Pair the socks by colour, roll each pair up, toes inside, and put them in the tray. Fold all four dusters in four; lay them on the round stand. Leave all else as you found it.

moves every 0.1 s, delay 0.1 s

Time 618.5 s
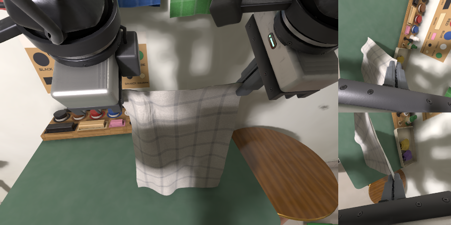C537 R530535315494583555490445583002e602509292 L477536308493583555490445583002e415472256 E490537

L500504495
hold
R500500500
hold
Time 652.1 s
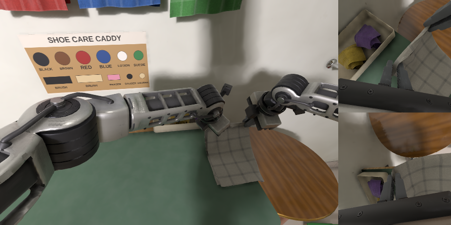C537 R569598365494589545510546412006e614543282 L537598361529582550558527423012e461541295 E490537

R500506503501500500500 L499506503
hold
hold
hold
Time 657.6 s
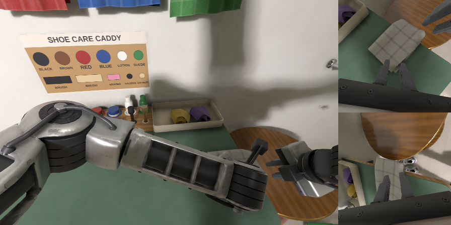C537 R574604322493585552533551421023e626527249 L542604318526578557560533427024e459542296 E490537

R500500500
hold
R500500500500500500534 L500500500500499500500
R501499500500499501500 L498497500499496498500
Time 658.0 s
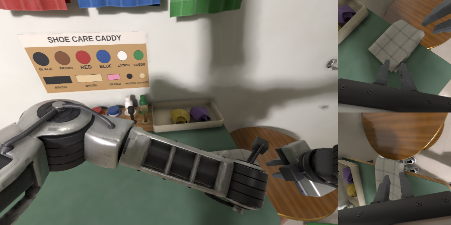C537 R574604321494585553534551421023e626527249 L542604318526578556560533427024e459542296 E490537

R503497500501498502500 L496494499499493497500
R506495500502497502500 L493490499500490495500
R507494500502496503500e501492484 L491487499500487494500
R507494500502495504500 L489486500499485493500
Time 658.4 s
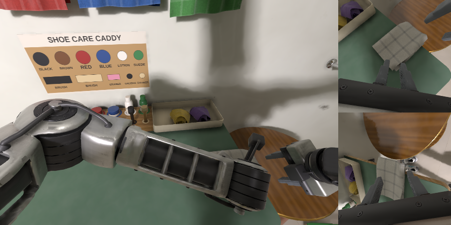C537 R575602321489584554536554423057e626525246 L540601317524577559570528434024e458542296 E490537

R508494500502495504500 L487485500499484492500
R508497500502495503500 L484484500499484492500
R508497501503494504500 L483484499499484492500
R509499502503493505500 L483484500499484492500e489504501
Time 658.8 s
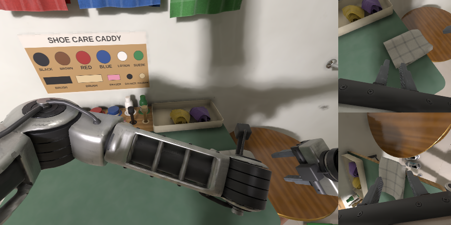C537 R578601321480581555538558428057e626521240 L534594317519576563586518453024e454541297 E490537

R509499503503493505500 L483484500499484492500
R507501502503494504500 L483486501499487493500
R506502502503494504500 L485488502500490494500
R506502502502495504500 L486490502500491495500
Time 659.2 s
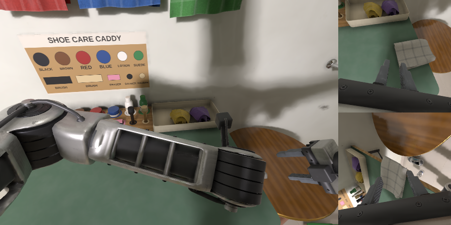C537 R582601322469577556541564435057e625516239 L527588318514575565596507472024e449542297 E490537

R509502503503495503500 L485489502500490494500
R509503503503494503500 L482487502500489493500
R507504502503493505500 L480486502500488493500e485493501
R506505502504491506500 L477486503500486492500e484487501
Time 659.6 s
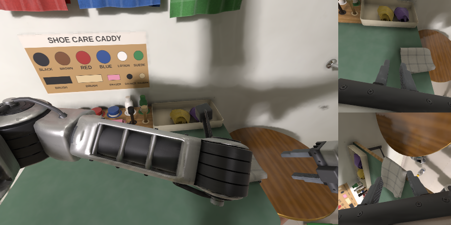C537 R586602324459572556542570442057e626521236 L518582319510574567599496490024e442541298 E490537

R506505503505491506500 L475485504500485491500e480481501
R505505503504491506500e501522499 L473485504500485490500e478482499
R504505503504491506500e502516505 L473486505501485490500
R503506504504491506500 L472487506501485490500
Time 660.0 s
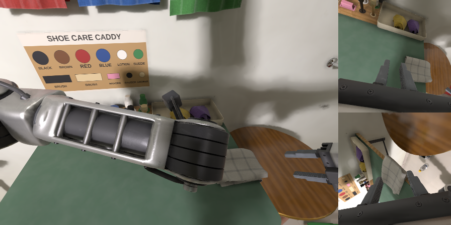C537 R588603325447565555542576451057e626529233 L508575320506572569598483509024e436534298 E490537

R504508505504491506500 L471488506501485490500e476488496
R503508505504491505500 L471489506501485490500e475488495
R502507505504491505500e500506518 L471488506501486490500
R501506505504492506500e500501523 L471489506501486490500
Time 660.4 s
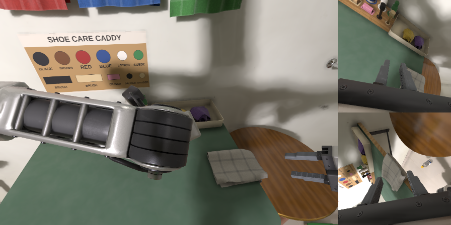C537 R589607327434556550541583461057e626535238 L496570323502571571590468530024e425531296 E490537

R501506504504492506500e499498525 L471491506501486489500
R500507504504492505500e498500526 L472493506501486489500
R500505504504492505500e497500526 L472492506502486489500
R499505504503493505500e496501526 L472493506502486489500
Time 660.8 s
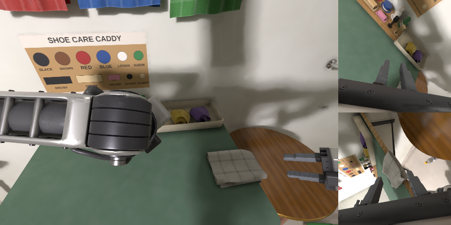C537 R590610329424547545538588472057e626536249 L483566325499570572575453547024e414533292 E490537

R499505504503493504500 L472493506502486488500
R499505504504493504500 L472494505502486488500
R498504504504493505500e492508525 L473495505502486489500
R498504503503493505500e492510519 L473495505502487489500
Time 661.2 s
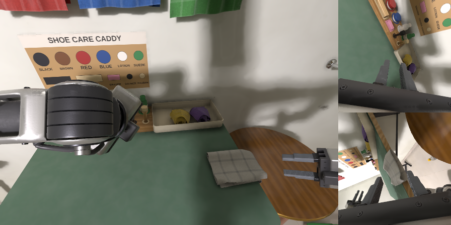C537 R590612330416539538534592480057e624537260 L471563328496568573554440559024e403535287 E490537

R498504503502494504500 L474496504502487488500
R497504502502495503500 L475496503503487488500
R496503503502496503500 L475497503503487488500
R496503502502496503500 L475498503503487487500
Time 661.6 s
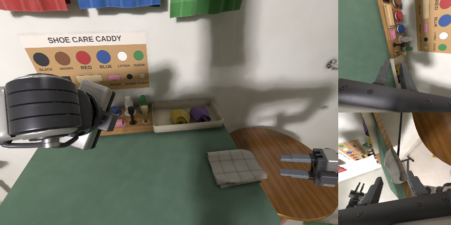C537 R588614332411533532530594487057e621541268 L460562330493567574529430565024e394538280 E490537

R495503501502496503500 L476498503503487487500
R495503501502496503500 L478498503503488488500
R495502501502496503500 L480498502502489489500
R495501501501497502500 L484499501502491492500
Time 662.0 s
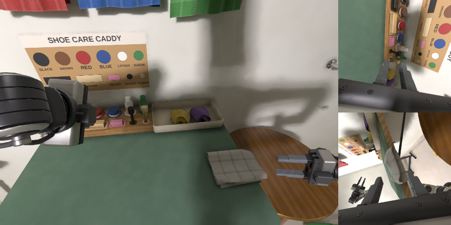C537 R586615332408527527526596491057e619544273 L450561331492565576503424565024e387541273 E490537

R497501500501498501500 L489500501501494494500
L494500501501497497500
hold
R500500500
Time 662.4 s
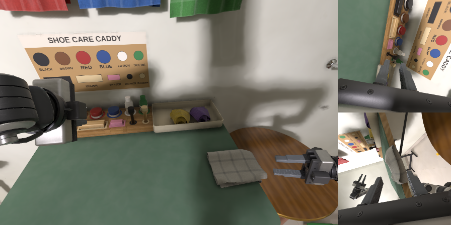C537 R585615332407526526525597493057e617546275 L445561331490564576492423564024e384542268 E490537

hold
R499501500500500500520
R498502501500500501500
R495504503500499503500
R491506504501498505500
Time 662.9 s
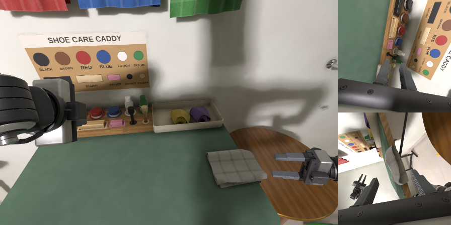C537 R584616333406524525523597493077e616548277 L445561331490564576492423564024e384542269 E490537

R488507506502498506500
R486506506502498506500
R485505506501499506500
R483504505
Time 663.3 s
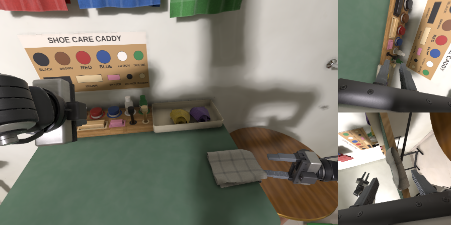C537 R579618335404516523515599496077e612553281 L445561331490564576492423564024e384542269 E490537

R482503505
R483501505
R484501503500499500500
R487501502
